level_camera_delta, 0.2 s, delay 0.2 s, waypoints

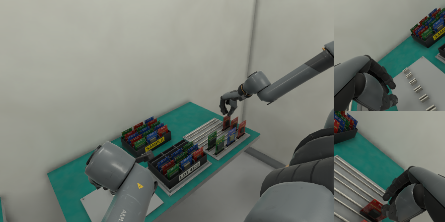R 242 545 849, -5 100 5, -63 -7 77, 6, tips 17 35 123, 25 58 124, 6 58 125, -13 40 66. L -196 465 388, -5 100 6, 63 8 -77, 10, tips 16 -34 123, 25 -60 124, 6 -60 124, -13 -40 67. Camera 643, -5 52 86, 100 9 0

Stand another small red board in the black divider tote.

R499519499500500500494t500504500i500493500m500492500r500500500 L500500500500500500499t500500500i500501500m500500500r500500500
